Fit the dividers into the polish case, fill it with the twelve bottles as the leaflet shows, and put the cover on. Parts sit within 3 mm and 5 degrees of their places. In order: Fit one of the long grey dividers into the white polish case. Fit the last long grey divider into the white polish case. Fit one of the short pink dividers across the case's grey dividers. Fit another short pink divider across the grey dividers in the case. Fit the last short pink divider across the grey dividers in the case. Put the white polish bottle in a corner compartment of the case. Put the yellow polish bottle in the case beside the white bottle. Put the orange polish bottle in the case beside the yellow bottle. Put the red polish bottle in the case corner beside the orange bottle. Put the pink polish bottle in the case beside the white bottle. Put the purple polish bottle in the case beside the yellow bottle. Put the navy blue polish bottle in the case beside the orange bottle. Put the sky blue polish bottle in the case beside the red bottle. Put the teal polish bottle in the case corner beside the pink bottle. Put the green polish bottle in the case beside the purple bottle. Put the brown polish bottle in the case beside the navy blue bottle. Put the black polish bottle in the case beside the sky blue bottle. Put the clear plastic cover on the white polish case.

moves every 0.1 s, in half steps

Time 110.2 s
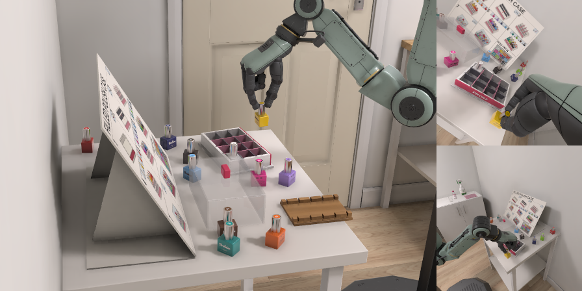C525 R532632603503600505403504475003t519540649i521572651m508553579r487549571e621621579

R450468426508494494500m500500497r500501497
R447480420510494494500
R444486417510494494500m500501498r500501498
R444492415510494494500
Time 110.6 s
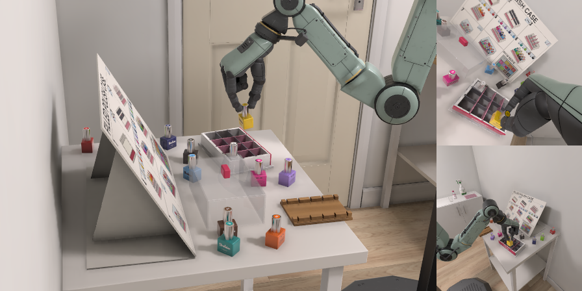C525 R519626584509599514405513471003t519540649i521572651m508554576r487551568e609620579

R446498417510494494500
R450502424507494496500
R456504434507494496500
R471518458505496497500
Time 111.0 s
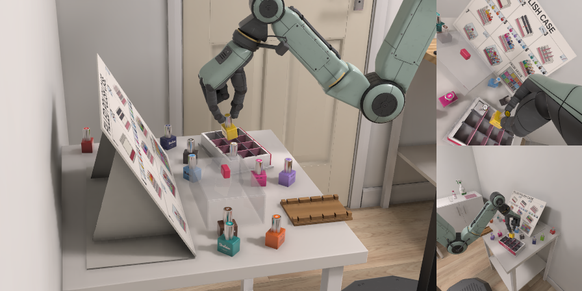C525 R509627569512597521407519468004t519540649i521572651m508554576r487551568e597617574

R486530480502498500500
R497524495r500501499
hold
hold
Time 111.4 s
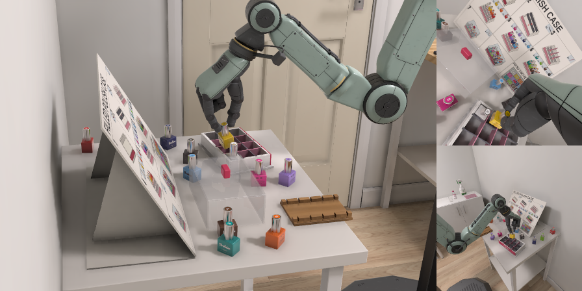C525 R508631567512597522407519468004t519540649i521572651m508554576r487552567e598617573

hold
hold
R501504502500500502500
R501508502
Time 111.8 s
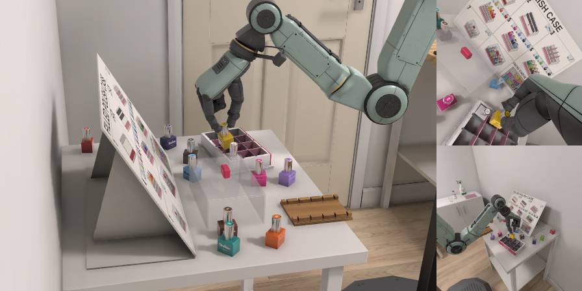C525 R508632567511597522407518468004t519540649i521572651m508554576r487552567e598618573

R500510500500498502500
R499510498
R499506496497500503500
R500504498492500506500
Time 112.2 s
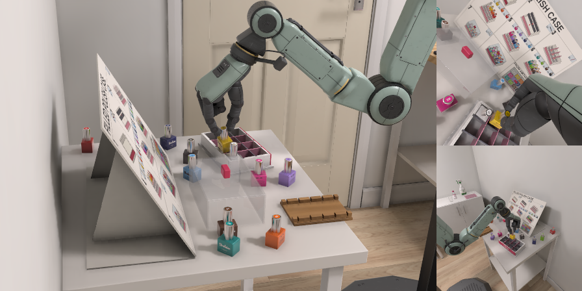C525 R507634566509598520407516467004t519540649i521572651m508554576r487552567e600618574

R506504508483500510500
R510506517476500513500
R510510519474500514500
R508516516478500513500
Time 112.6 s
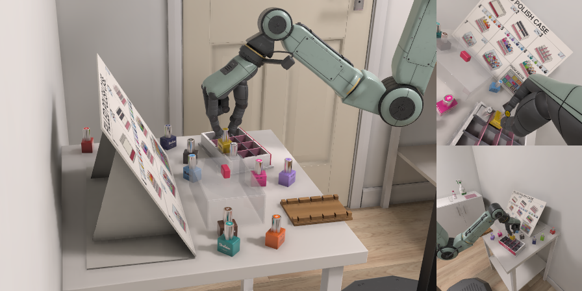C525 R509636569500600503406501465004t519540649i521572651m508554576r487552567e609620576

R507520512488500507500
R503522505
R500520500
R500516500
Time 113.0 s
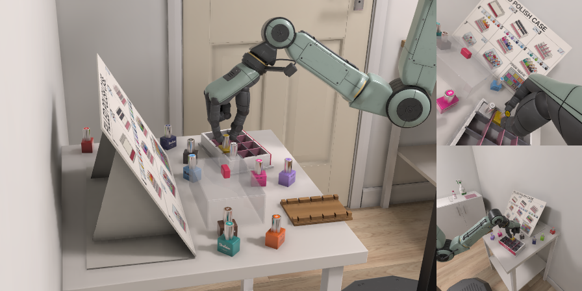C525 R509640570498600500406498465004t519540649i521572651m508554576r487552567e614621577

hold
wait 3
R500502500t501505499i501495499
Rt500499500i500499500
Ri500501500
